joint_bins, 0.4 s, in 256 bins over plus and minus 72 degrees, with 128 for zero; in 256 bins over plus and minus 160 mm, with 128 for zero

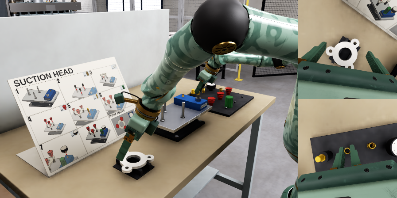R joints 56 42 -54 95 69 -92 -108, 592 -264 45, 45 -2 -89, -4 -100 0, 16. L joints -51 122 27 108 -128 48 64, 515 401 73, 41 11 -91, 26 -97 0, 110. Torso joints 312. Base. Camera 75 951 482, 52 -78 -35, -83 -56 0

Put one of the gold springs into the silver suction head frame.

136 126 128 136 139 113 135 28 128 128 128 128 128 128 128 255 128 128 128 128
